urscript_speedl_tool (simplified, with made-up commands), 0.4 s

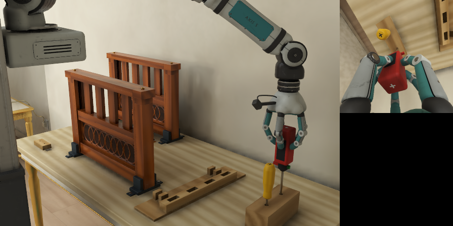R 325 412 1039, -1 100 -5, 56 5 82, 41, tips 0 -27 146, 23 -3 145, 8 26 144, -22 21 146, -27 -13 147. Base. Camera 650, 0 30 95, 100 1 0

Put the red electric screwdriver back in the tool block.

speedl(in_tool([0.001, -0.001, 0.004, 0.00, 0.00, 0.00]), a=5)
rq_move(214)
set_thumb([0.000, 0.000, 0.000])
set_index([0.002, 0.002, 0.002])
set_middle([0.000, 0.000, 0.000])
set_ring([0.000, 0.000, 0.000])
set_little([0.000, 0.000, 0.000])
set_base([0.000, 0.000, 0.000])
